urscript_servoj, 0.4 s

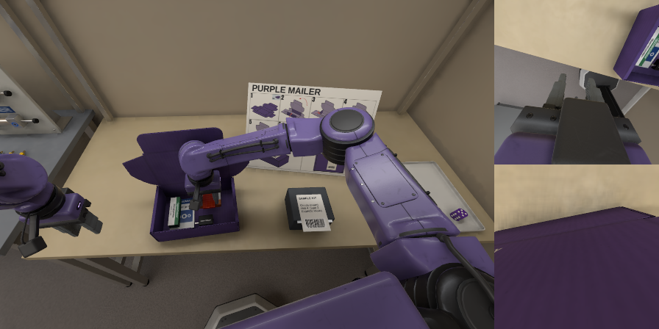R joints 92 14 72 89 -63 -86 107, 474 8 38, 0 0 -100, -14 -99 0, 39. L joints 159 8 -7 123 3 -40 -1, 417 303 143, 1 0 -100, -14 -99 0, 40. Torso joints 735. Base. Head -16 52. Camera 123 -21 644, 59 -17 -79, -27 -96 0
servoj([1.5989, 0.2455, 1.2488, 1.5476, -1.0979, -1.4969, 1.8695]) # right
rq_move(150) # right
servoj([2.7813, 0.1397, -0.1244, 2.1551, 0.0437, -0.7051, -0.0136]) # left
rq_move(146) # left
set_torso([0.735])
set_base([0.000, 0.000, 0.0000])
set_head([-0.2784, 0.9077])

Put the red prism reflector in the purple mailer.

servoj([1.5915, 0.2453, 1.2424, 1.5425, -1.1098, -1.4851, 1.8618]) # right
rq_move(177) # right
servoj([2.7796, 0.1406, -0.1244, 2.1529, 0.0440, -0.7065, -0.0137]) # left
set_head([-0.2754, 0.9065])
